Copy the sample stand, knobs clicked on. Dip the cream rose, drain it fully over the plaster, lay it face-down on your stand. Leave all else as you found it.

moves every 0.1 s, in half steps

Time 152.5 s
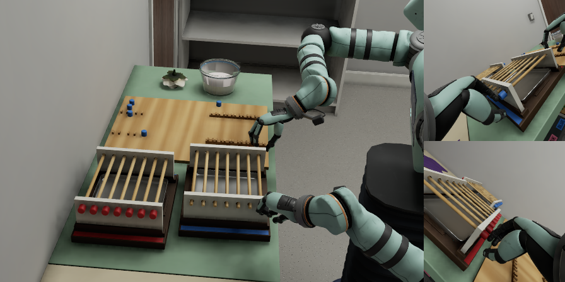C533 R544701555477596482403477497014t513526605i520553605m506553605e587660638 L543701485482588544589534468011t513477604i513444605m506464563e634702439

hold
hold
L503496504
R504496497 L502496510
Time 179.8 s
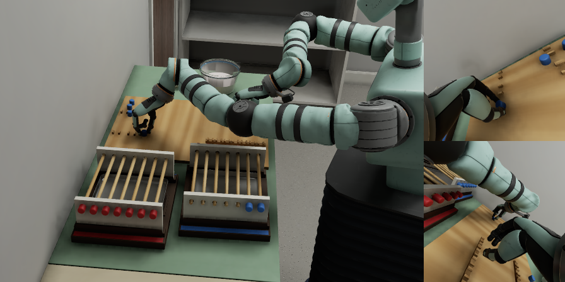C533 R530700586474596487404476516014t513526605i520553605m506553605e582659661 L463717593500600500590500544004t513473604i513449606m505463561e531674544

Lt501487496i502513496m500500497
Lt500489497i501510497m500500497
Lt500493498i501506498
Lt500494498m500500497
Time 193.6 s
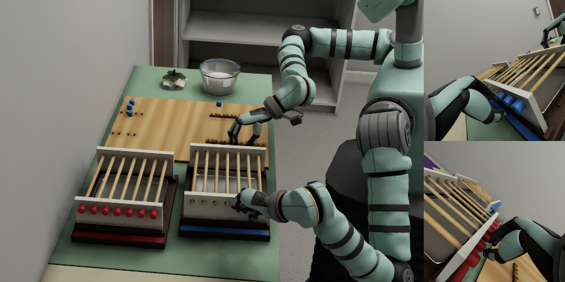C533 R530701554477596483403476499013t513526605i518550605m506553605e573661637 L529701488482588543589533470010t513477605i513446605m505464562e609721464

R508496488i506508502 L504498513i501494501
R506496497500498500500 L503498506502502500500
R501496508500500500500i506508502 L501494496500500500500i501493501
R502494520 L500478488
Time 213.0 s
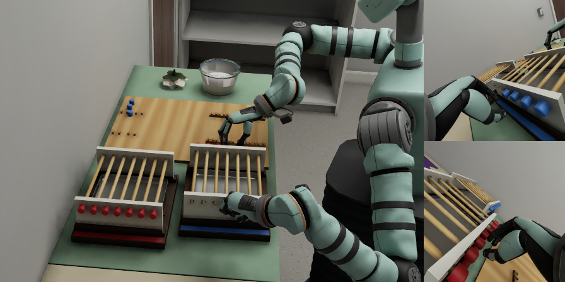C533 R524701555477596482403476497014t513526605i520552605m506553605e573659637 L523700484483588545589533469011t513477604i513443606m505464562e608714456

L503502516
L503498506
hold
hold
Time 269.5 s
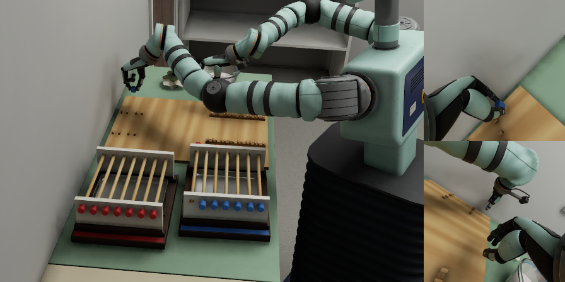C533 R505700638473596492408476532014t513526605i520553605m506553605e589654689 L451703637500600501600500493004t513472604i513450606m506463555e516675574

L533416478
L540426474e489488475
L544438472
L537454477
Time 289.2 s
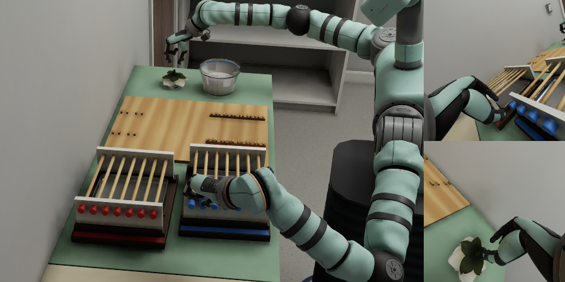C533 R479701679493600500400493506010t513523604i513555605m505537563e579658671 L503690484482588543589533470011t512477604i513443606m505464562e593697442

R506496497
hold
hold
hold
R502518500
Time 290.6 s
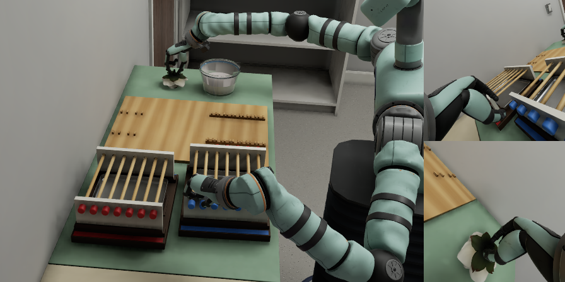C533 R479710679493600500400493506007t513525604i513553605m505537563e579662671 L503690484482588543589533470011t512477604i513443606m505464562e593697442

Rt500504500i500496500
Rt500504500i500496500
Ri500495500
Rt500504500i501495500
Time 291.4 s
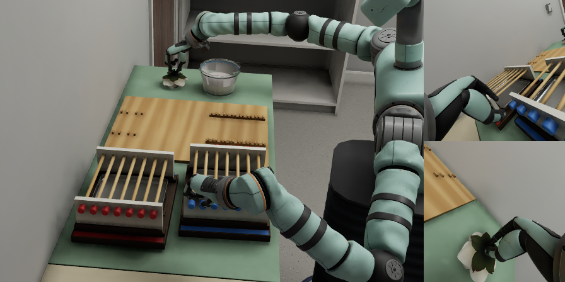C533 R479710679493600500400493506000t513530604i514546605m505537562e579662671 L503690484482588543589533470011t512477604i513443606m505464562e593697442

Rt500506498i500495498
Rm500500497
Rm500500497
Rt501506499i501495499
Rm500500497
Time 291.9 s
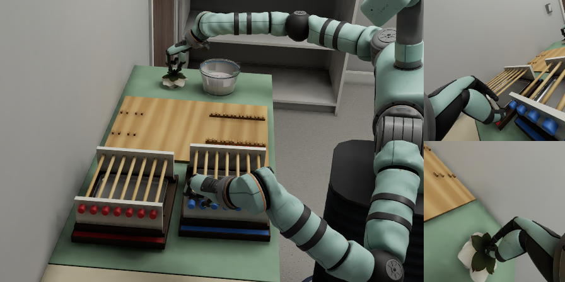C533 R479710679493600500400493506000t513531604i514545605m505537558e579662671 L503690484482588543589533470011t512477604i513443606m505464562e593697442

hold
R504488499i501494498m500500498
R504476499t501506498m500500498
R502468500i501495498
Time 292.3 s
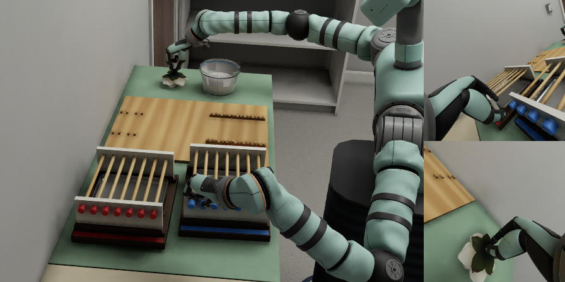C533 R479708679493600500400493506000t513534604i514543605m505537555e579661671 L503690484482588543589533470011t512477604i513443606m505464562e593697442

R504466501t500502499i500498499
R504474501t499500501i499500501m500500508
Rt499502501i499499501
R504496499i500498500
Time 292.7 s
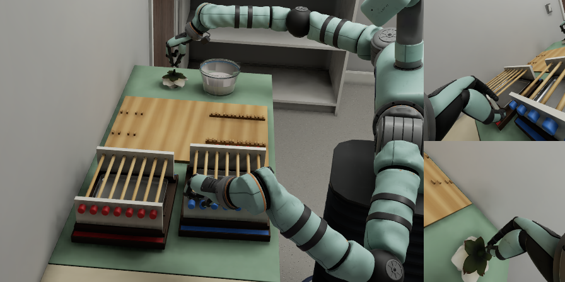C533 R479703679493600500400493506000t513533604i514544606m505536560e579659671 L503690484482588543589533470011t512477604i513443606m505464562e593697442

Rt500501500m500500502
Rt501506498i501493498m500500499
hold
Rt500500499i500500499
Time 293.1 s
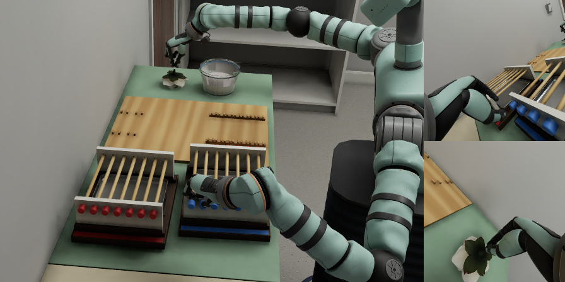C533 R479703679493600500400493506000t513534605i514543605m505537561e579659672 L503690484482588543589533470011t512477604i513443606m505464562e593697442

Rt500493500i499509500m500500501
Rt500490500i498513500
Ri499512500
Rt500494500
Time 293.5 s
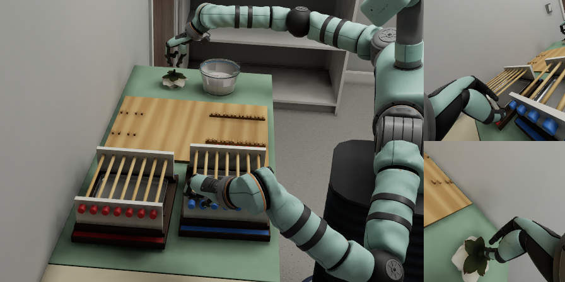C533 R479703679493600500400493506006t512526605i513552605m505537562e579659672 L503690484482588543589533470011t512477604i513443606m505464562e593697442

hold
hold
hold
hold
R504500501
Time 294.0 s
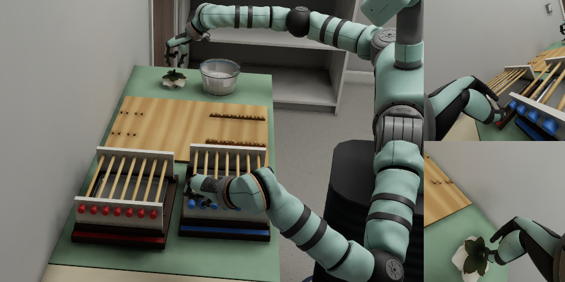C533 R479703679493600500400493506010t512523604i513555606m505537562e579659672 L503690484482588543589533470011t512477604i513443606m505464562e593697442

R505508503
R505516503
R502520502
R502520502
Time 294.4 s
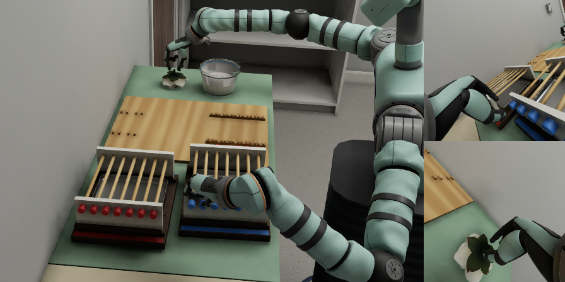C533 R479708679493600500400493506010t512523604i513555606m505537562e579661671 L503690484482588543589533470011t512477604i513443606m505464562e593697442

R504514501
R504506499
R504500499
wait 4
Rt500505500i500495500
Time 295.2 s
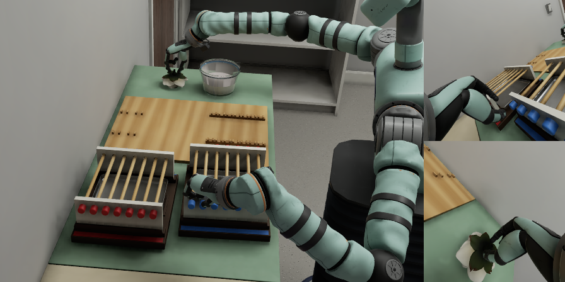C533 R479709679493600500400493506010t512523604i513555606m505537562e579662671 L503690484482588543589533470011t512477604i513443606m505464562e593697442

Ri500494500
Rt500505500i500494500
Rt500505500i501493500
Rt500504500i501494500
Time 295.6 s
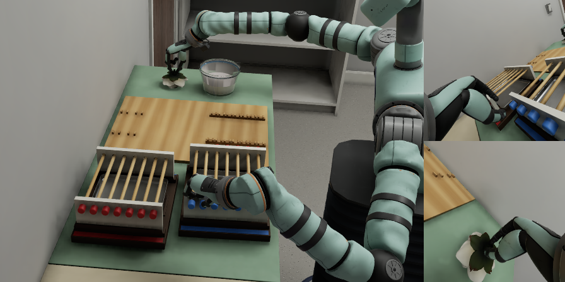C533 R479709679493600500400493506002t513529605i513549606m505537562e579662671 L503690484482588543589533470011t512477604i513443606m505464562e593697442

Rt500504500i501493499
Rt500503500i500496499
Rt501504498i501494498
Rt501509497i502491497m500500497
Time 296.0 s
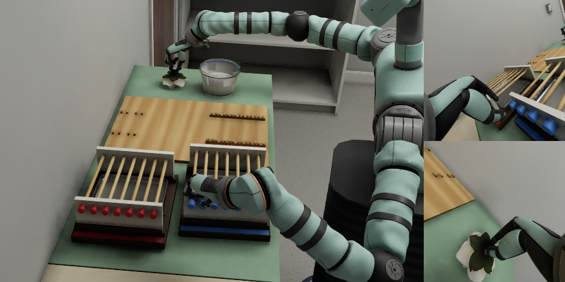C533 R479709679493600500400493506000t513530605i514545606m505537562e579662671 L503690484482588543589533470011t512477604i513443606m505464562e593697442

Rt501510496i502490496
Ri502490496
Rt501510497m500500497
Rt501507498i500494498
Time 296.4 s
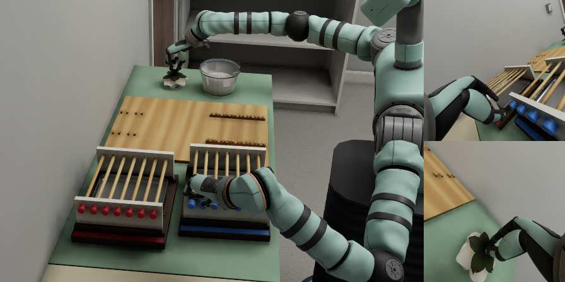C533 R479709679493600500400493506000t512531604i515544605m505537559e579662671 L503690484482588543589533470011t512477604i513443606m505464562e593697442

Rt501504499i499496499m500500497
hold
hold
R504492501i501495498
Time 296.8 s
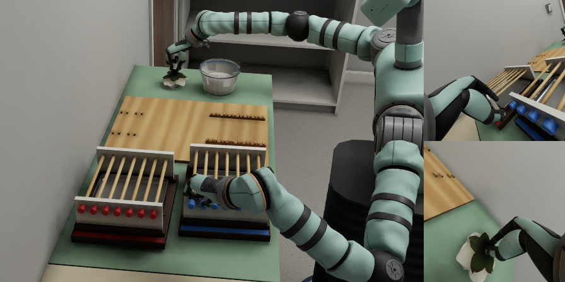C533 R479709679493600500400493506000t512531604i514545606m505537556e579662671 L503690484482588543589533470011t512477604i513443606m505464562e593697442

R504484501
R504474499
R504468499
R504476499
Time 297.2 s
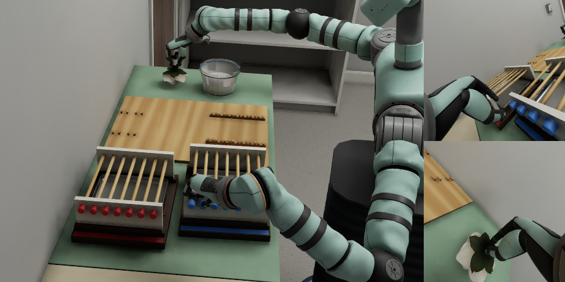C533 R479705679493600500400493506000t512531604i514545606m505537556e579660671 L503690484482588543589533470011t512477604i513443606m505464562e593697442

hold
hold
hold
R504480499
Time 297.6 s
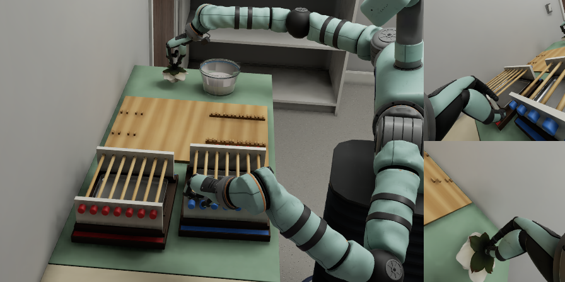C533 R479704679493600500400493506000t512531604i514545605m505537556e579660671 L503690484482588543589533470011t512477604i513443606m505464562e593697442

R508460499
R512442500
R516428499
R528422497
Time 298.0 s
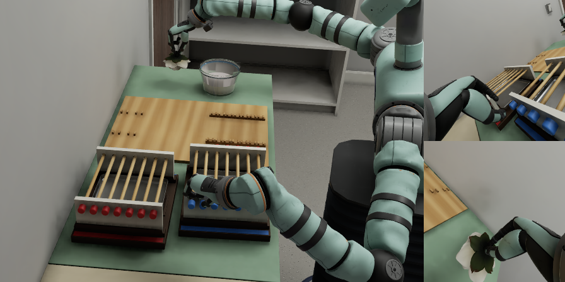C533 R482690679493600500400493506000t512531604i514545605m505537556e581654674 L503690484482588543589533470011t512477604i513443606m505464562e593697442

R542420495
R558428494t502506498e550456538
R572440493t502507498i501494498
R580450492t502508498i501493498m500500499
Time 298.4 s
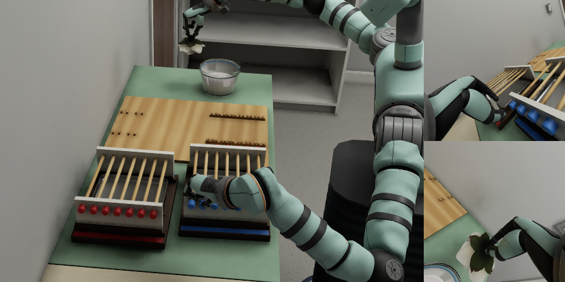C533 R495676677492600501401492507000t513532604i514545606m505537556e592645682 L503690484482588543589533470011t512477604i513443606m505464562e593698442

R583460489i501492497m500501498
R587476488t502509497i502491497m500500498
R583496489500500498500i502490497m500500498
R560528493m500500498
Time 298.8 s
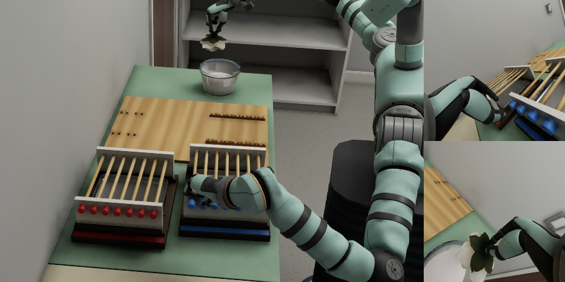C533 R512673675492600501401492507000t513533604i515544606m505537554e609641691 L504690484482588543589533470011t512477604i513443606m505464562e593697442

R534554498i501490496
R518552499t502510497i501490496m500501499
R510536498t501507498i500494498
R506516499t501505499i499496499m500500501
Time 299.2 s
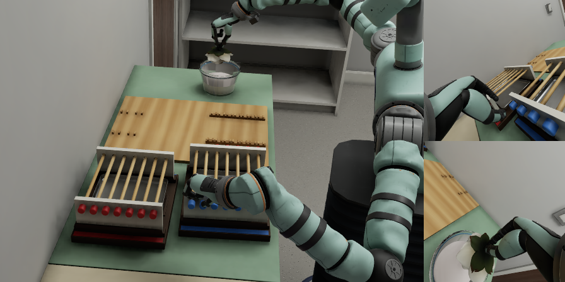C533 R516684675493600501400493507000t513533604i515544606m505538553e614643693 L503690484482588543589533470011t512477604i513443606m505464562e592697442

Rm500499503
Rt500503499i501495498
Rt500504499i501494498
Rt500506498
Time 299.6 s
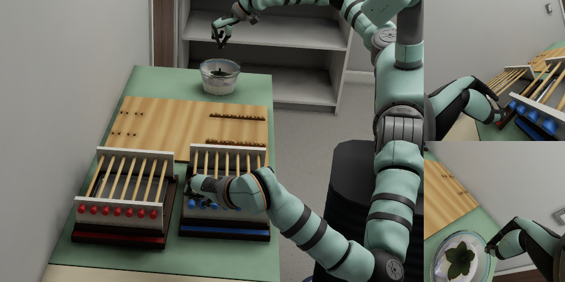C533 R516684675493600501400493507000t513532604i514541605m505537555e614644693 L503690484482588543589533470011t512477604i513443606m505464562e592697442

Rt500508498i501494498
Rt500510497i501493497m500500499
Rt501511497i502491497m500501498
hold
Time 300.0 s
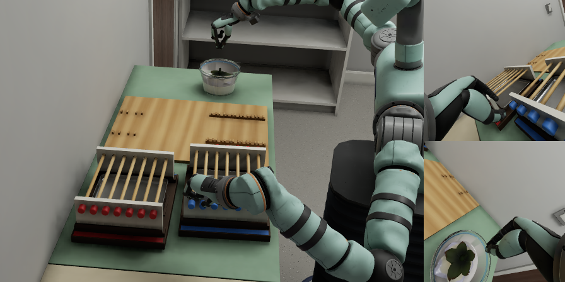C533 R516684675493600500400493507000t513534604i515542605m505537554e614644693 L503690484482588543589533470011t512477604i513443606m505464562e592697442

Rt501504499i501496499
Rt500503499m500500501
Ri499496499m500499502
Rt500503498
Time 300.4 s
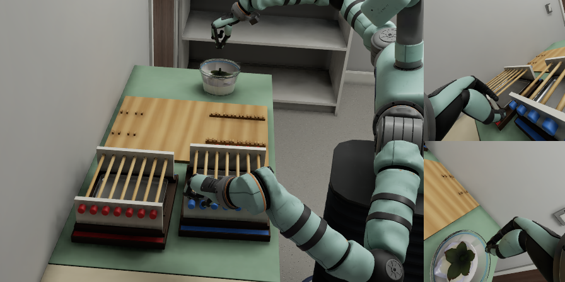C533 R516684675493600500400493507000t512534604i515542605m505537555e614644693 L503690484482588543589533470011t512477604i513443606m505464562e592697442

Rm500499502
hold
R506510497t500501499i500500499m500500502
R507526495t500495500i499508501m500500504
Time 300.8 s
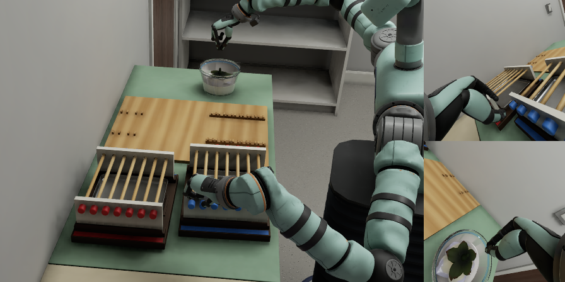C533 R516686674493600500400493507000t512532604i515541605m505537557e614644693 L503690484482588543589533470011t512477604i513443606m505464562e592697442

R509538492t500490500i498514501m500500505
R508542490t500490500i498516500m500500505
R507540493i499511499
R507534495e498504500
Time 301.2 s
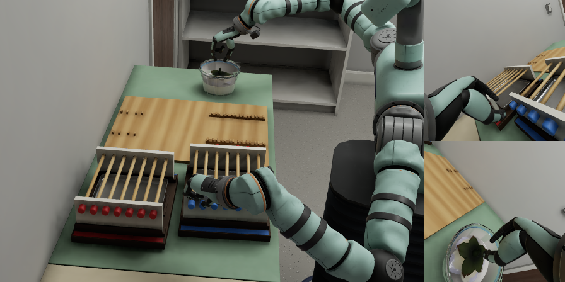C533 R517695672493600500400493507011t512522604i513555605m505536562e614647694 L503690484482588543589533470011t512477604i513443606m505464562e592697442

R505520495t500499500e496502499
Ri499501500
hold
hold
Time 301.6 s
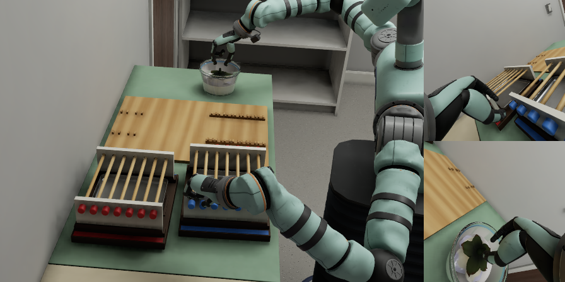C533 R518697672493600501400493507012t512522604i513557605m505537563e614647694 L503690484482588543589533470011t512477604i513443606m505464562e593697442

hold
Rt500501500
R502498500
hold
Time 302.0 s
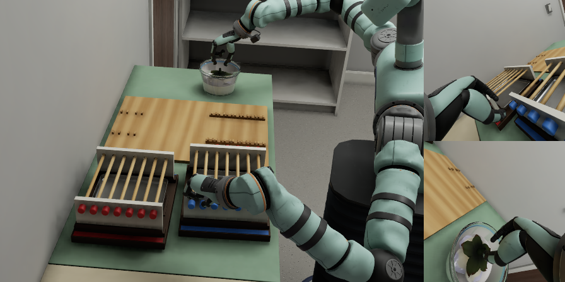C533 R518697672493600500400493507011t512523604i512557605m505537563e614647694 L503690484482588543589533470011t512477604i513443606m505464562e593697442

hold
R502510502
R502522502
R502522500
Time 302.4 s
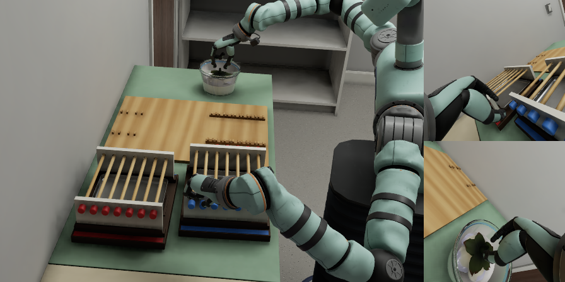C533 R518701672493600500400493507011t512523604i512557605m505537563e614648694 L503690484482588543589533470011t512477604i513443606m505464562e593697442

R502516500
R502508500
hold
R502498500
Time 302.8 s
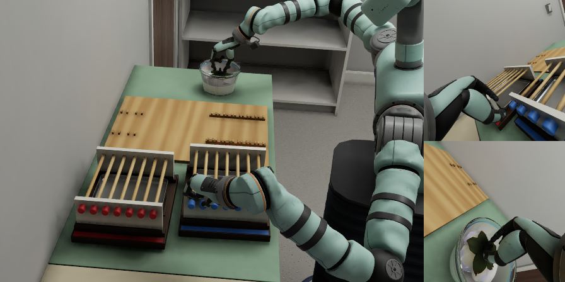C533 R517703672493600500400493507011t512523604i512557605m505537563e614649694 L503690484482588543589533470011t512477604i513443606m505464562e593697442

hold
hold
hold
hold
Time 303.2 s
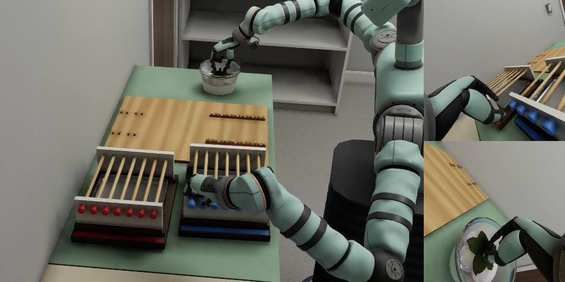C533 R517703672493600500400493507011t512523604i512557605m505537563e614649694 L503690484482588543589533470011t512477604i513443606m505464562e593697442

hold
R502496502
hold
R502498502
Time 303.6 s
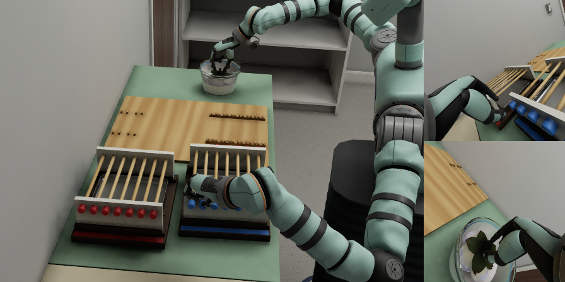C533 R517703672493600501400493507011t512523604i512557605m505537563e614649694 L503690484482588543589533470011t512477604i513443606m505464562e593697442

Rt500501500i500498500
Rt500503500i500496500
hold
Rt500503500i500496500
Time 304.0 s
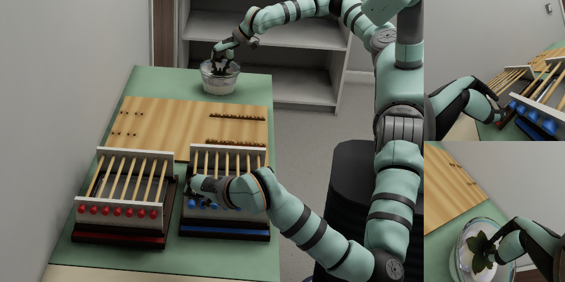C533 R517703672493600500400493507007t512525604i513553605m505537563e614649694 L503690484482588543589533470011t512477604i513443606m505464562e593697442

Rt500503500i500496500
Ri500496500
Rt500503500i500496500
Rt500503500i500496500
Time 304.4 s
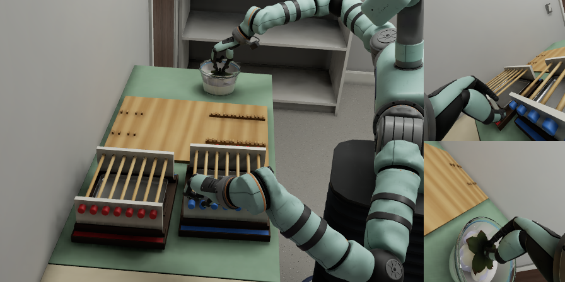C533 R517703672493600500400493507002t513528604i513549606m505537563e614649694 L503690484482588543589533470011t512477604i513443606m505464562e593697442

Ri500496500
Rt500503501i501495500
Rt500503501i501495500
Rt500502500
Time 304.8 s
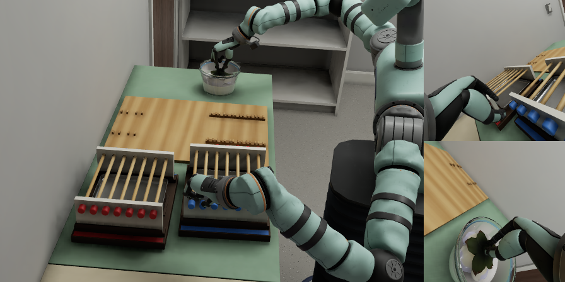C533 R517703672493600500400493507000t513530605i514546606m505537563e614649694 L503690484482588543589533470011t512477604i513443606m505464562e593697442

Rt501504498i501495498m500500499
Rt501506497i501493497m500500497
Ri501495498
Rt501510498i501494498m500500497
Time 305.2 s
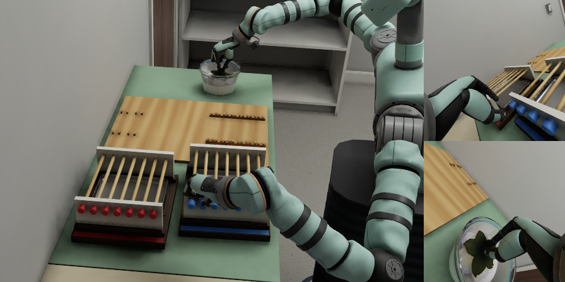C533 R517703672493600500400493507000t513528605i515542605m505537560e614649694 L503690484482588543589533470011t512477604i513443606m505464562e593697442

Rm500500497
hold
hold
Rm500500497
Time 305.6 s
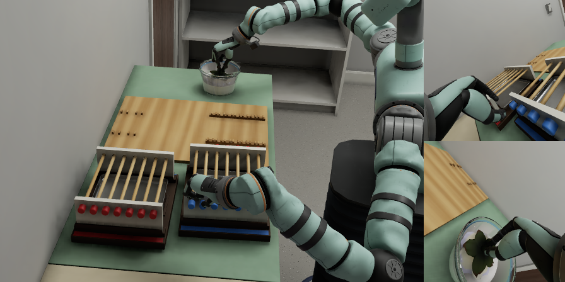C533 R517703672493600500400493507000t512529605i515542605m505537557e614649694 L503690484482588543589533470011t512477604i513443606m505464562e593697442

hold
hold
R500500500500500498500
R500502502
